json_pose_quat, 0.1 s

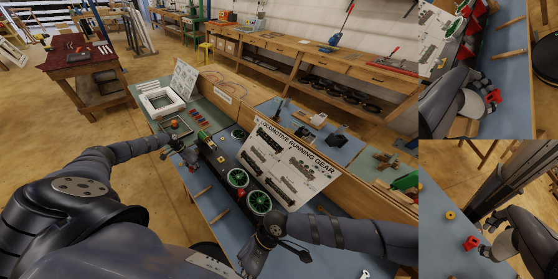R 195 -96 88, 1 0 -100, -98 21 -1, 31, tips 15 24 124, 24 69 125, 6 70 125, -10 40 66, -21 39 59. L 453 320 56, 0 0 -100, -4 100 0, 19, tips 16 -32 124, 24 -68 126, 6 -65 125, -10 -43 56, -22 -42 51. Base. Camera 122 36 770, 60 30 -74, 45 -89 0
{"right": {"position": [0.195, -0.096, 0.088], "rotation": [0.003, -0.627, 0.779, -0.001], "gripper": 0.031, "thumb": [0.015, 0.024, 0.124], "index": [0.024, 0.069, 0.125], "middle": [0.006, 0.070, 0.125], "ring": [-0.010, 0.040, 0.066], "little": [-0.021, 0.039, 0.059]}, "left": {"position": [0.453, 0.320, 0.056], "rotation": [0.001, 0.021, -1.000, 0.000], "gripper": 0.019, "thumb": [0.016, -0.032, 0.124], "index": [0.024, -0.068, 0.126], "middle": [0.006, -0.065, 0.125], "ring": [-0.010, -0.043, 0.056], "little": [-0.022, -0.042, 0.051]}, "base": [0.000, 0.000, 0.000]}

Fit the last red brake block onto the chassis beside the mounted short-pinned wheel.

{"right": {"position": [0.194, -0.096, 0.088]}, "left": {"position": [0.451, 0.301, 0.079], "rotation": [0.001, 0.173, -0.985, 0.000], "gripper": 0.005, "thumb": [0.017, -0.051, 0.117], "index": [0.022, -0.054, 0.123], "middle": [0.006, -0.055, 0.121], "ring": [-0.011, -0.042, 0.056]}}
